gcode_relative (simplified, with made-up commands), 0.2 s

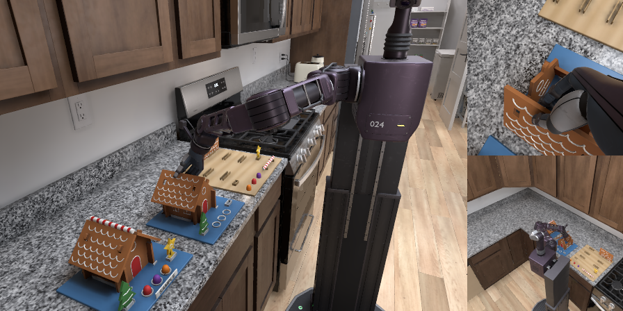R 218 -621 1068, 57 -55 -61, -75 -3 -66, 2, tips 13 30 105, 18 46 106, 3 45 105, -11 41 103, -23 41 91. Base. Camera 1054 -219 1544, -88 -23 -41, -24 97 -1

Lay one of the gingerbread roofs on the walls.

G91 G1 X-0.9 Y-0.2 Z-1.8 A-0.1 B0.0 C-0.3 S0.0
